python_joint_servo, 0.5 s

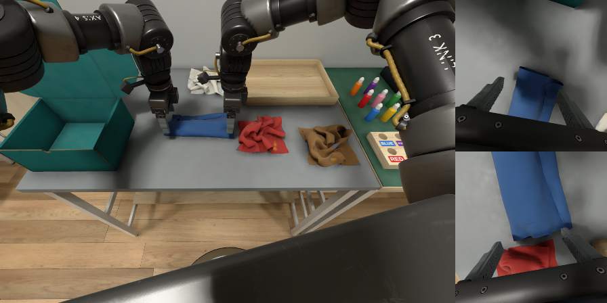R joints 111 15 -122 93 -59 19 91, 559 -133 61, 1 6 -100, 97 -23 -1, 100. L joints 105 -2 -118 67 -73 23 56, 603 64 62, 1 6 -100, 98 -21 0, 90. Torso joints 630. Base. Head -14 55. Camera 120 -17 514, 56 -14 -82, -24 -97 0
right.servo_j([1.939, 0.255, -2.132, 1.624, -1.029, 0.336, 1.596])
right.gripper.move(0.100)
left.servo_j([1.837, -0.036, -2.053, 1.163, -1.271, 0.408, 0.976])
left.gripper.move(0.090)
torso.move(0.630)
base.move(0.000, 0.000, 0.000)
head.move(-0.243, 0.961)

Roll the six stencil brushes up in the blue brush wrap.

right.servo_j([1.910, 0.245, -2.141, 1.620, -1.021, 0.302, 1.591])
right.gripper.move(0.096)
left.servo_j([1.809, -0.024, -2.048, 1.180, -1.244, 0.367, 0.986])
left.gripper.move(0.073)
